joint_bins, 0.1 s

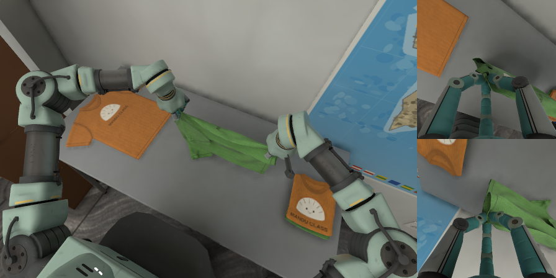R joints 112 37 -98 95 -119 101 116, 584 -198 262, 32 0 -95, 0 100 0, 3, tips 0 -5 147, 9 6 147, -10 7 147. L joints 117 34 -105 94 -113 95 0, 583 180 263, 32 0 -95, 82 -50 28, 1, tips 0 11 144, 6 -5 142, -5 -4 142. Torso joints 259. Base. Camera 160 -128 888, 49 21 -85, 43 -90 3

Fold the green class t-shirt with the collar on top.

133 130 129 133 132 135 128 51 128 128 128 128 128 128 128 128 128 134 130 129 132 133 135 127 15 128 128 128 128 128 128 128 128 128 128 128 128 128
